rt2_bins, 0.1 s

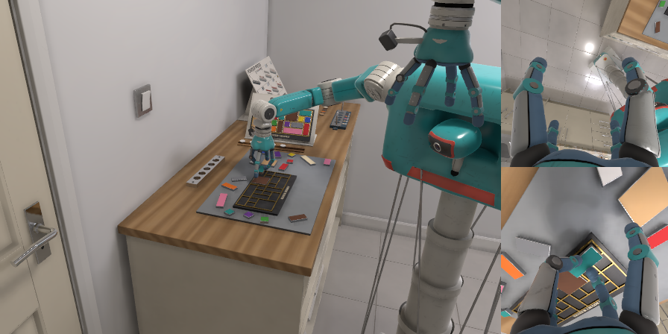R 166 -632 52, -1 0 -100, -49 87 0, 13, tips 0 -14 123, 75 0 122, 0 12 122, -75 0 122. L 480 58 501, 0 0 -100, 0 -100 0, 126, tips 0 73 123, 73 0 123, 0 -73 123, -73 0 123. Base. Camera 1136 318 695, -62 -65 -43, -73 69 2

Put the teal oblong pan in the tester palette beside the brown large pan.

0 128 128 125 128 128 128 255 128 128 128 128 128 128 128 128 128 128 128 128 128 128 128 128 128 128 0 128 128 128 128 128 128 128 128 128 128 128 128 128 128 128
